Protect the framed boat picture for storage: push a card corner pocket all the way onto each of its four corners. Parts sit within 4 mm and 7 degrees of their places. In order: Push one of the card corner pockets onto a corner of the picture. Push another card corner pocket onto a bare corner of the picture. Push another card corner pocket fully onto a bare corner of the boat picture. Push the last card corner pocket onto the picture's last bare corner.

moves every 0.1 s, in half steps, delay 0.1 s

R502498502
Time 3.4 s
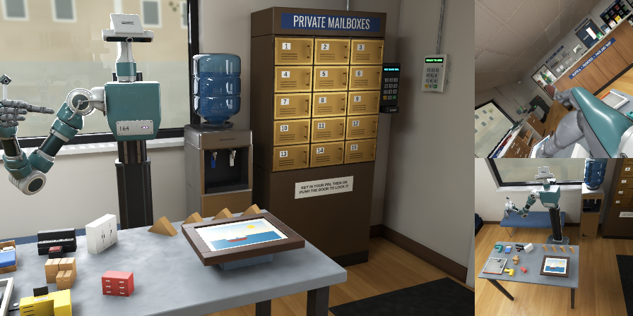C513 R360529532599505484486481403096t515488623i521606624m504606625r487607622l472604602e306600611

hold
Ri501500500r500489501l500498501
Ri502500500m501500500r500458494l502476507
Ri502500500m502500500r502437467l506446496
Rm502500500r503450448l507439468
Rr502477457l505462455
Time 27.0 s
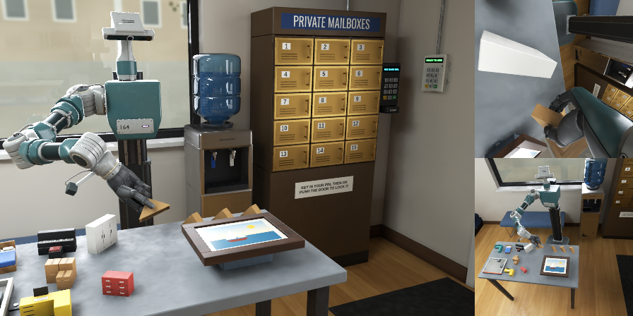C513 R439594513588543478486567573023t515525624i524562626m507563625r490542556l478541551e338561556

R521504480472472489500
R519506480472472487500
R519510482470474487500
R519510482470474487500
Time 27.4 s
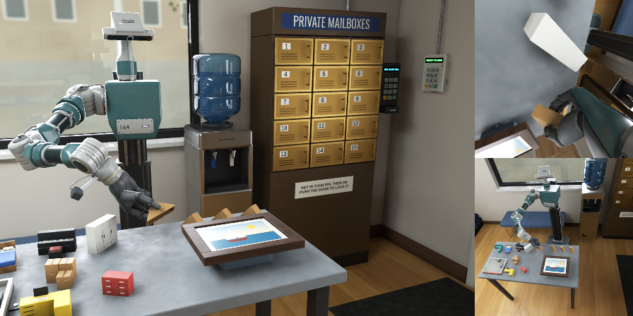C513 R443596509594532488480581555023t515525624i524562626m507563625r490542556l478541551e342562556

R520512484470474489500
R520514484472474489500
R518516486472474489500
R517518488472474487500
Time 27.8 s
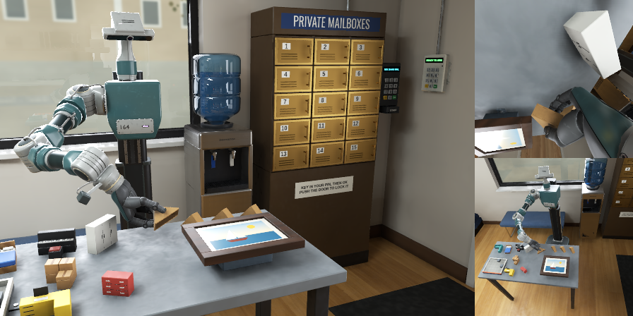C513 R447598506597523501478592533023t515525624i524562626m507563625r490542556l478541551e347564556

R517518489474476488500
R514518493477480491500
R509512496483486494500
R506508499489492495500
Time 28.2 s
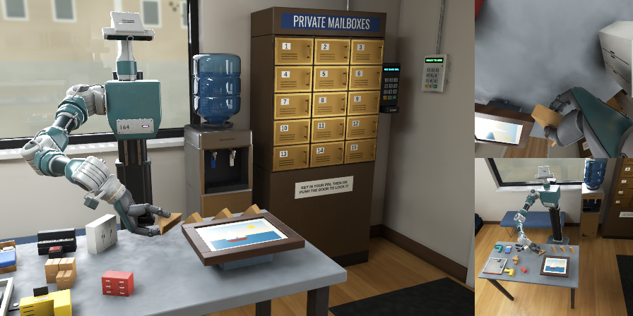C513 R449602504598517512481597516023t515525624i524562626m507563625r490542556l478541551e350566556

R504504501494496499500
hold
hold
R502498502500500500500
hold
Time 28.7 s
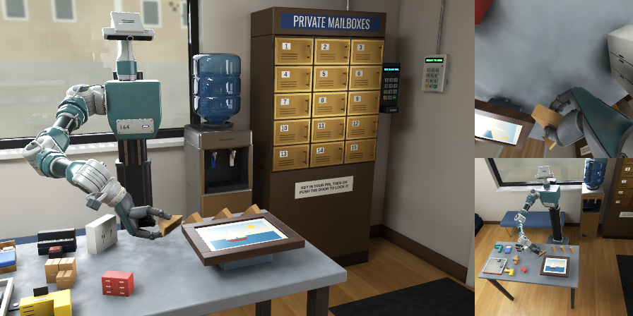C513 R450602504598517513482597513023t515525624i524562626m507563625r490542556l478541551e351566556

hold
R508498500
R517496498498502500500
R521498497
R519500496
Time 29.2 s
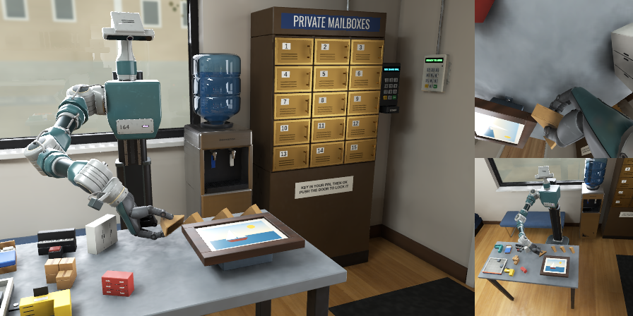C513 R452602503598516513482598512023t515525624i524562626m507563625r490542556l478541551e353566556

R517500498
R513500497
R510504500498500500500
R506508501497500495500
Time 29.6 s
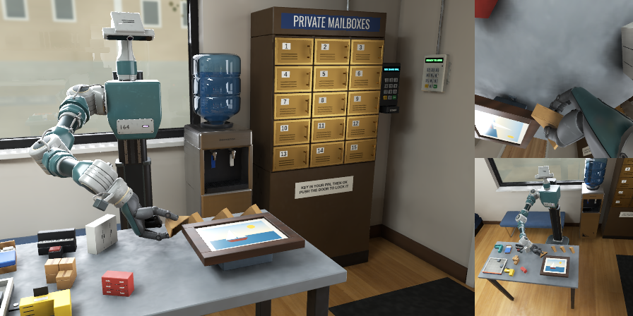C513 R455602502598516513482598512023t515525624i524562626m507563625r490542556l478541551e357565556

R506510501495502487500
R507508497490502479500
R511506498490502479500
R513504499493502484500
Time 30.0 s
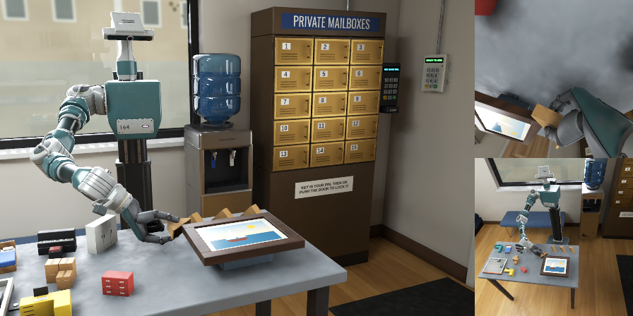C513 R456604501599506511494600507023t515525624i524562626m507563625r490542556l478541551e355570558

R515502499496502489500
R513500499495502493500
R513500499497502495500
R513500499497500495500
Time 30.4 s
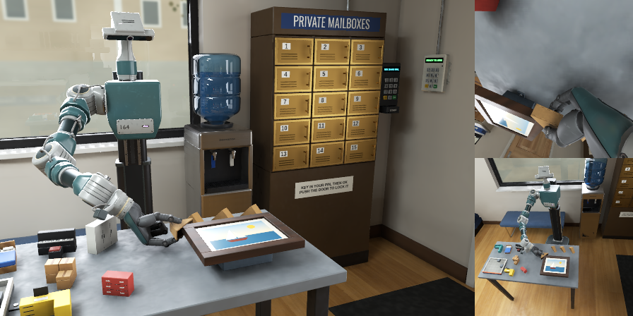C513 R458604501599500510500600504023t515525624i524562626m507563625r490542556l478541551e357572559

R515500497
R515500499
R513500499500502500500
R511500498
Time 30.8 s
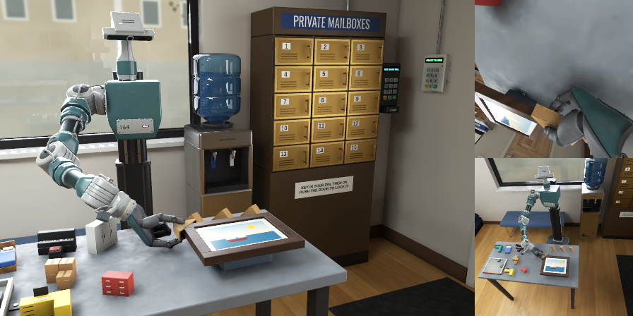C513 R461604500599498510501600504023t515525624i524562626m507563625r490542556l478541551e360572559

R513500499
R513498499
R513498497
R513498497
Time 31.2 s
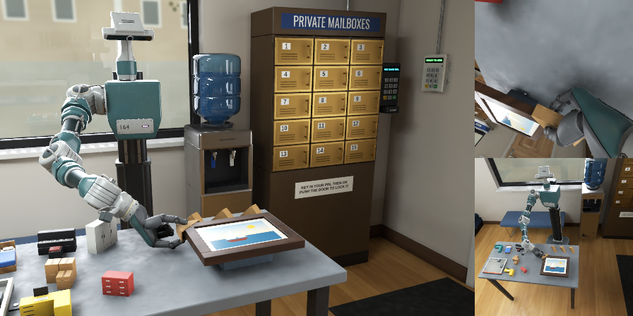C513 R463604499600498510501600504023t515525624i524562626m507563625r490542556l478541551e362571559

R515498499
R513500499
R513500499
R513500499
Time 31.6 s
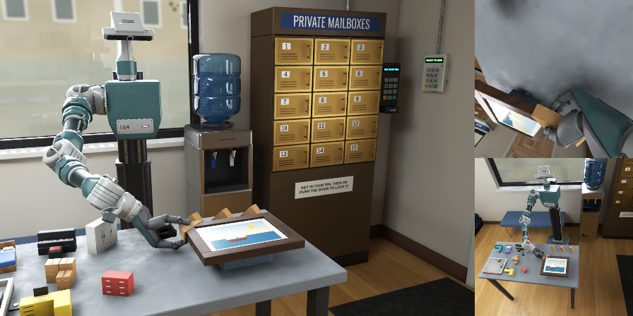C513 R465604498600498510501600504023t515525624i524562626m507563625r490542556l478541551e366570559

Rt502513497i499495499m499496499r500501499l500501500
R506498501
hold
hold
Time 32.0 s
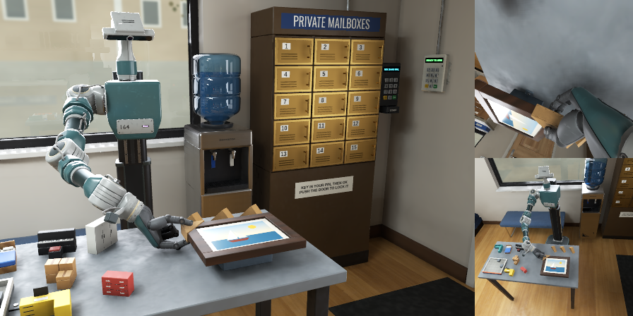C513 R466604497600498510501600504023t515525624i524562626m506563625r490543556l478542551e367569559

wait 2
Rt501507499i500497499m500498499
Rt500499500i500499500m500499500
Ri500501500m500501500
Rt500499500i500502500m500502500
R499496504t500498500i500503500m500503500
R495496503t500497500i500503500m500503500
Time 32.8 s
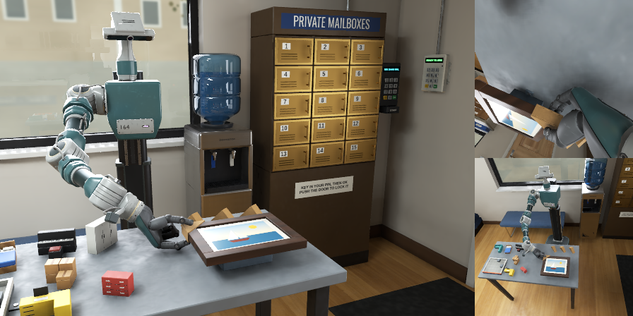C513 R466604498600498510501600504027t515523624i524564626m506565625r490543556l478542551e367569559

R487494501499500506500t500492500i500512500m500510500r500499504l501498502
R475494501499500512500t500488500i500516499m500514500l500499503
R459488499497500522500m500513500r500498507l501498505
R447482498495498530500t500496500r500499504l500499503
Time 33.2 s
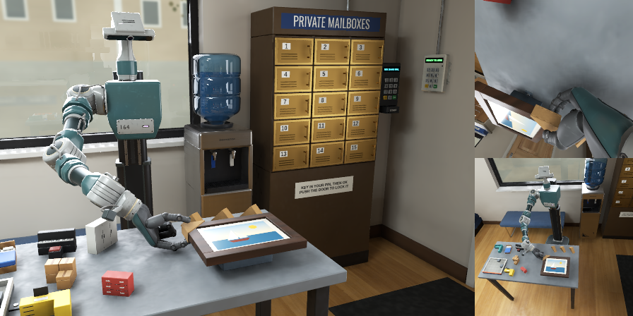C513 R462603497599504510496600503049t515513624i524578626m506576625r490542559l478541553e362567557

R456458502487498528500m500504500
R475430509479496522500t500501500m500501500r500500502l500500502
R488414518471496520500
R490410524469494520500r500500502
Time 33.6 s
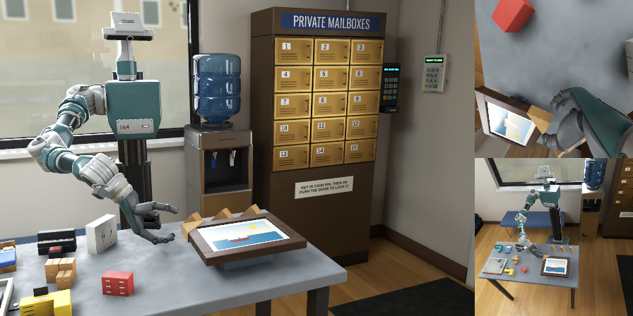C513 R454595497597522509478597493055t515511624i524581625m506582625r490541563l478540557e352559553

R492416533466494521500r500500502l500500502
R497424542466494521500
R501434549466494521500
R504444554466494521500l501499501
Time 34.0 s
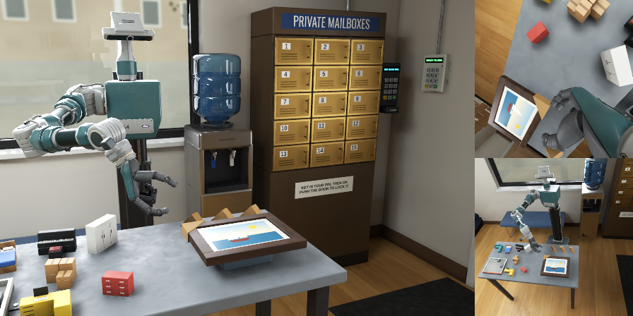C513 R452579504592538506465589470055t515512624i524581625m506582625r490541565l478540559e346548551

R507454559467494519500
R507462561467494519500
R508472563468494522500
R512482566468494522500
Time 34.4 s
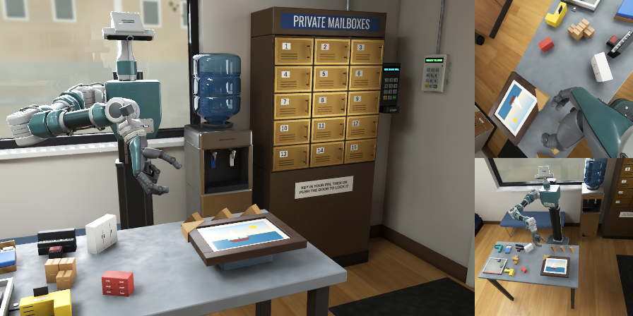C513 R453571515586551499455574449055t515512624i524581625m506582625r490541566l479539560e345540550

R515494567466494521500
R514504565466494521500
R514514563466496521500
R513524560466496521500
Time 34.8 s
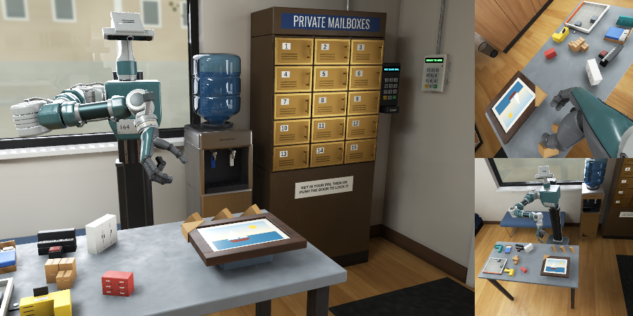C513 R455570527578562489448552432055t515512624i524581625m506582625r490541566l479539560e351535549

R514536556466494521500
R513546550466494521500
R513560544469494520500
R510570537469496520500
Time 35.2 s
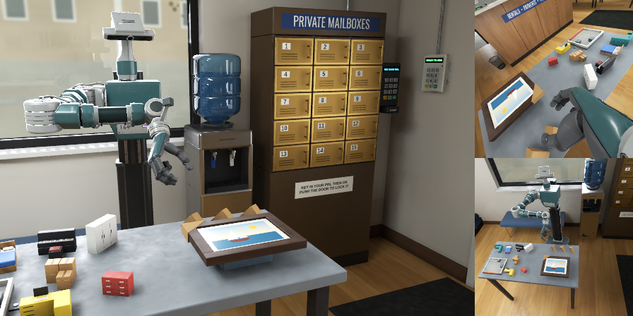C513 R457578537569569476445527421055t515512624i524581625m506582625r490541566l479539560e361536549

R508572528471496518500
R506566518474496517500
R504552511481498512500
R503536507488498508500
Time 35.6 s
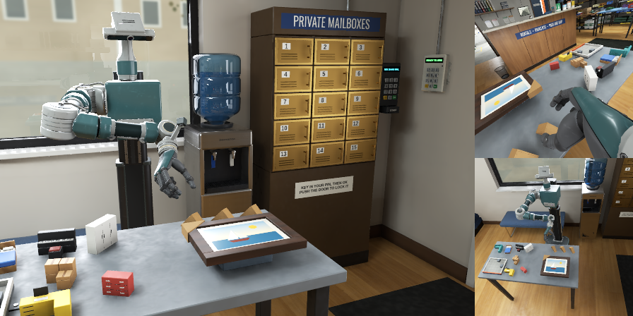C513 R458592541561571465446505416055t515512624i524581625m506582625r490541566l479539560e370540551

R501520504495500505500
R500508502
R500500502500500500500
hold
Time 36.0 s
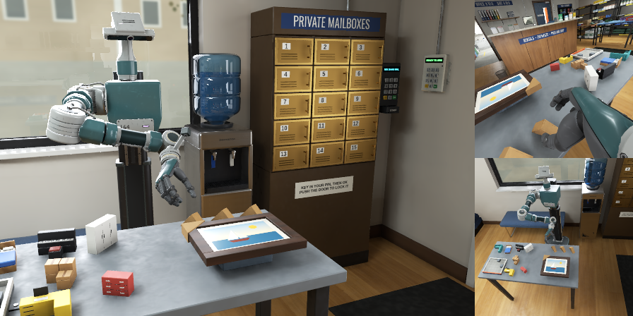C513 R458596541559571462446500416055t515512624i524581625m506582625r490541566l479539560e371542551

hold
R507516497t500505500i500495500m500495500
R514536491498498500500
R524556485t500505500i500495500m500495500
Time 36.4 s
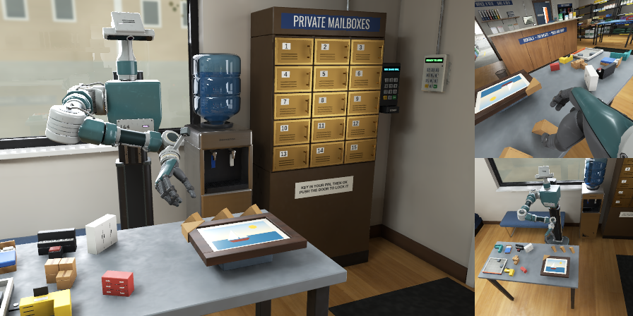C513 R459598541560571462446500416050t515514624i524579625m506579625r490541566l479539560e372543552

R526562483t500504500i500495500m500495500
R524554487t500504500i500495500m500495500
R516540491t500504500i500496500m500495500
R511524496t500504500i500496500m500495500
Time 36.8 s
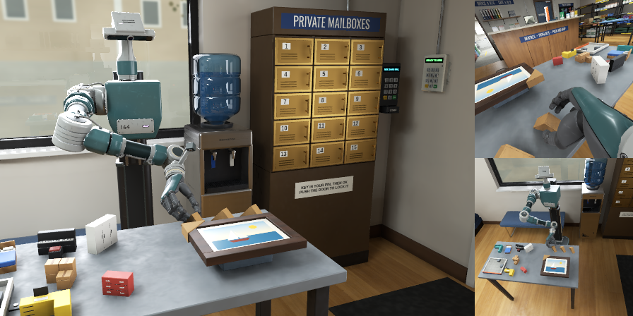C513 R463609537560570462447500415039t515519624i524573625m506573625r490541566l479539560e376549554

R506516499t500504500i500496500m500495500
Rt500504500i500496500m500495500
Rt500505500i500496500m500495500
Rt500505500i500496500m500495500
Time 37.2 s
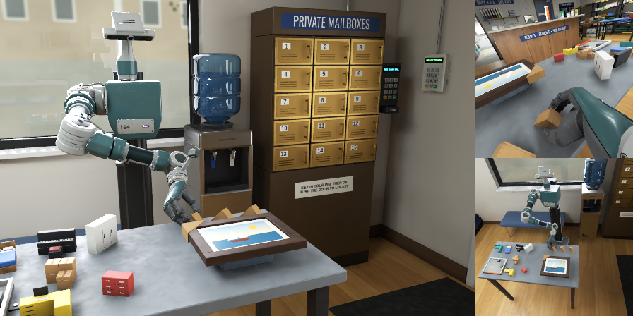C513 R464612537560570462447500415029t515524624i524568625m506567625r490541566l479539560e376551554

Rt500505500i500496500m500495500
R500490502t500499500i500496500m500500499
R502476502t500503499i499500500m500498499
R502448502t501509498i499499499m500496498r500500499l500500499
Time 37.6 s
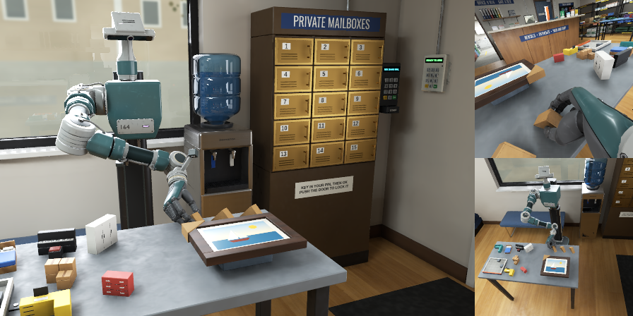C513 R464611537560570462447500415025t515524625i524564625m506564625r490541566l479539560e376549554

R502422502t501514497i499497499m500494498r500500497l500500497
R500406502t501513497i499495499m500494498l501500497
R500406502r500500497e490456491
R500424502r500500497l501501497
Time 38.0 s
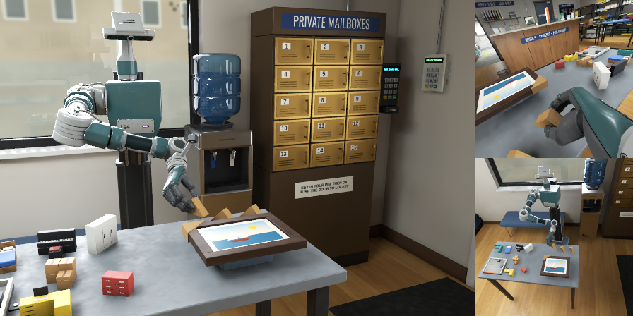C513 R464596537560570462447500415023t515527624i523565625m506564625r490540563l479539557e374540552

R502444502i500494498
R502470502r500500497l500500498
R502488502t500511497r500500497l500500498
hold
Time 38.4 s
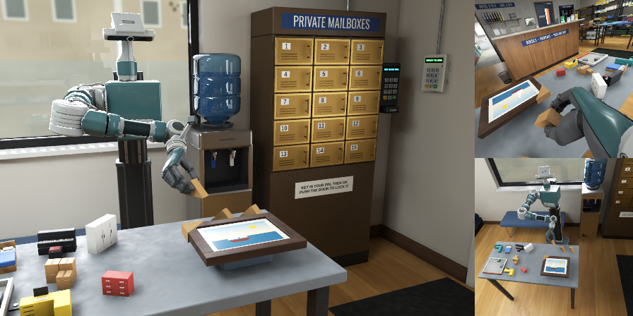C513 R464586537560570462447500415023t515527624i524565625m506564625r491540560l479539554e374536551

hold
Ri499495499r499501498l500501498
hold
hold
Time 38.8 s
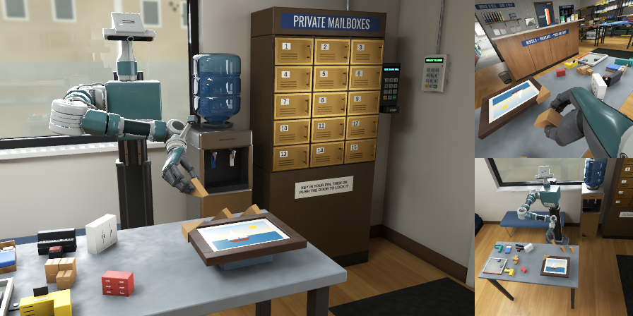C513 R464586537560570462447500415023t515527624i524565625m506564625r490541557l479540552e373536551

hold
Rr500502499l500501499 B502499503
B510497513
B521494527
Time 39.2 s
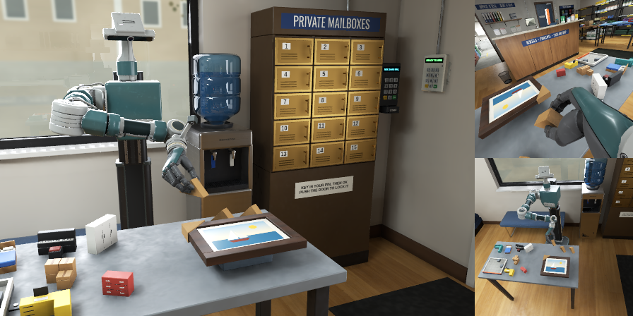C513 R465585537561570463448499415023t515527624i524565625m506564625r490543556l478541551e375537550

B532491541
R501504494 B541489552
B547488561
B551488566
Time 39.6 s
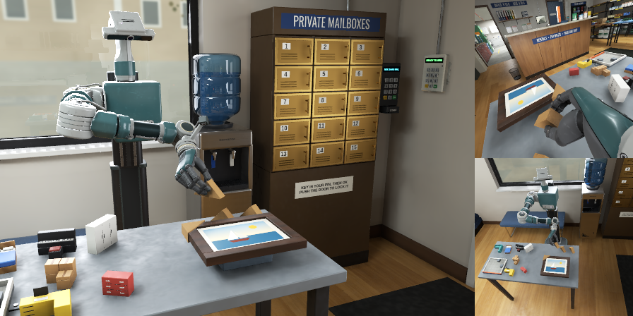C513 R481586532565570471460500408023t515527624i524565625m506564625r490543556l478542550e389537533

B552488568
B550488565
R501498506 B546489560
B538490550
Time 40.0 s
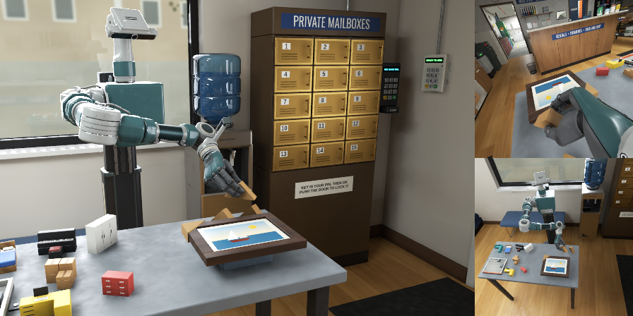C513 R504586529569570484478500403023t515527624i524565625m506564625r490543556l478542550e413537514

R499498506 B530492539
B519495525
B508498511
hold
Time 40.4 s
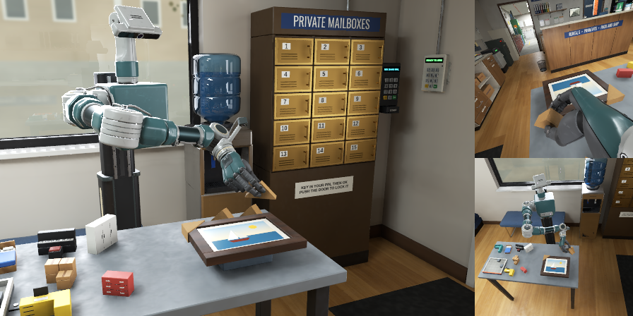C513 R514586530570570490486500401023t515527624i524565625m506564625r490543556l478542550e425536507

hold
hold
hold
hold
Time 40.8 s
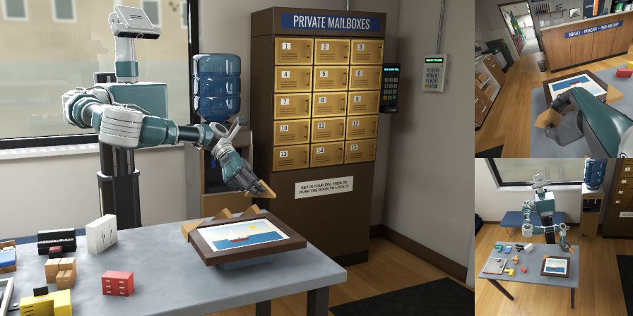C513 R513586531570570489485500401023t515527624i524565625m506564625r490543556l478542550e424537508

hold
hold
hold
R498496498509502498500
R494492488520504494500
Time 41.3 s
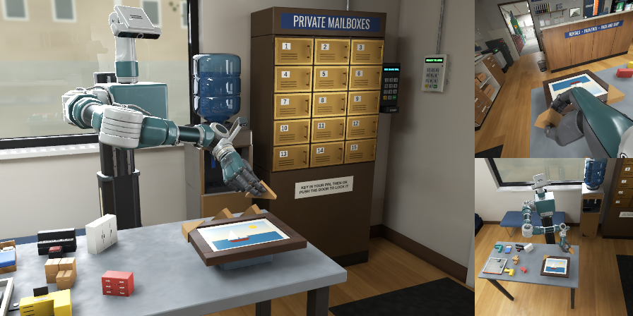C513 R513586530570570490485500401023t515527624i524565625m506564625r490543556l478542550e423537507

R485486468529504490500
R475482447533504489500
R466478425537506490500
R459478411537506490500t502511498m499493498
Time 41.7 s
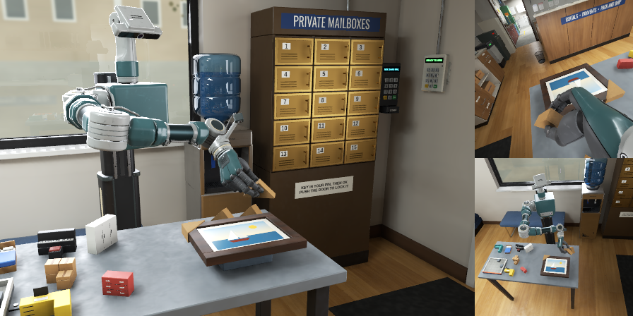C513 R510583523574567501483521404023t515527624i524565625m506564625r490543556l478542550e410538499

R455478400535506490500
R454480395533506489500
R454484395531506489500
R454488395531504491500
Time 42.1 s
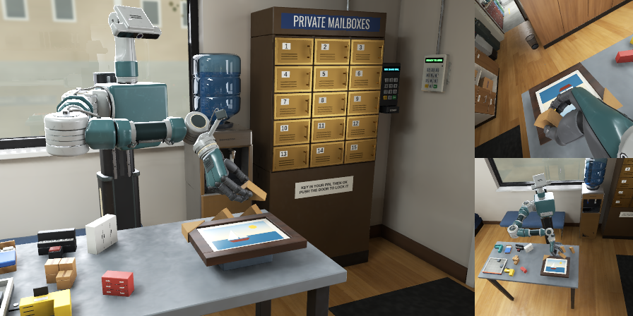C513 R501579503579559514481546413023t516527625i524565625m506564626r490543556l478542550e388539492

R454492395528504492500
R454492395528504492500
R454498395528504492500
R454502395529506490500t500512497m500495498
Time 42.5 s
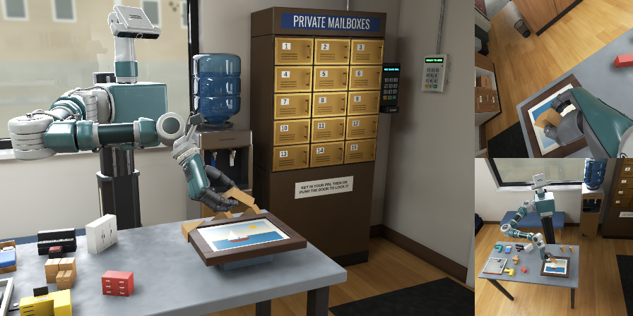C513 R492577481583550523482564425023t516527625i524565625m506564626r490543556l478542550e373540491

R454510395529506490500
R454516397531506491500
R455528400533506491500
R458540406535506490500
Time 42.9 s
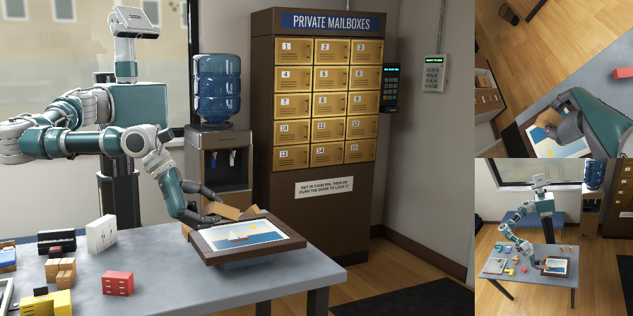C513 R483579460587539529484579442023t515527625i524565625m506564626r490543556l478542550e367544491

R465556420538506488500
R471568438538506488500
R482572461533506489500
R490570481528506492500
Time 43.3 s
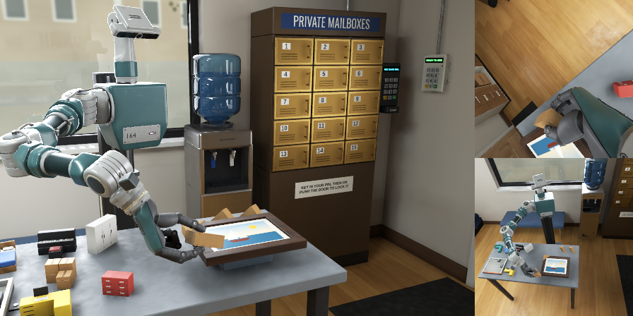C513 R476591444591524533489593465023t515527625i524565625m506564626r490543556l478542550e372553493

R497556497520504494500
R500540502513502497500
R501520504
R501506504
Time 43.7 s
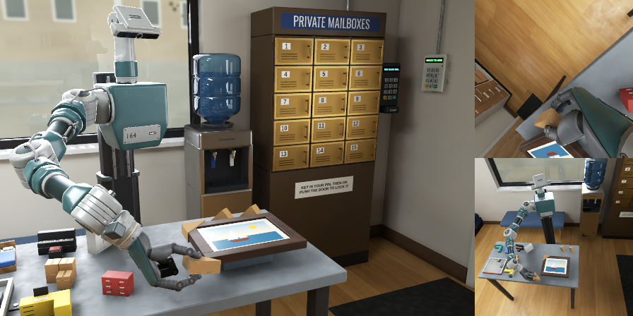C513 R475601442593516534492597478023t515527624i524565625m506564626r490543556l478542550e376558494

R501498504500500500500
Rt499511497m500494498
hold
R500498508
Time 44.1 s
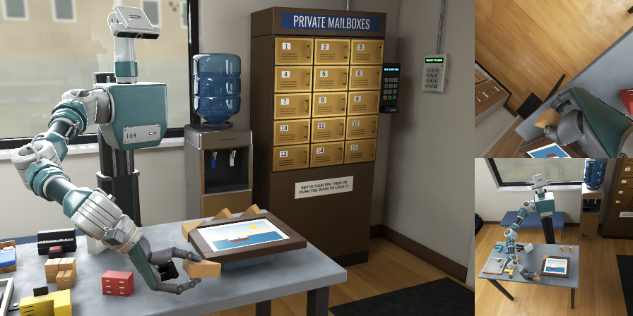C513 R475601443593515534492597478023t515527624i524565625m506564626r490543556l478542550e377558494

R502500517498500498500
R505502524
R507500524498500498500
R508500520
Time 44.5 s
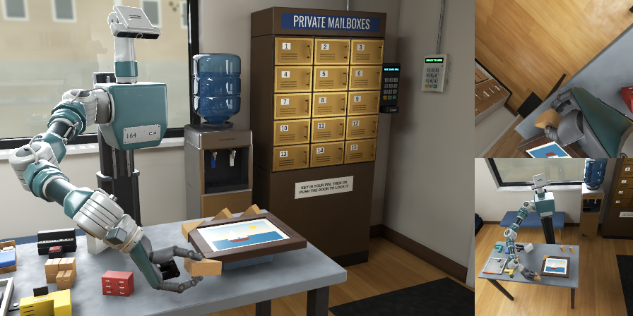C513 R476602445593514534493597478023t514527624i524564625m506564626r490543556l478542550e374559495

R506500518
R505502515
R502504511502500498500
R502506509509500496500
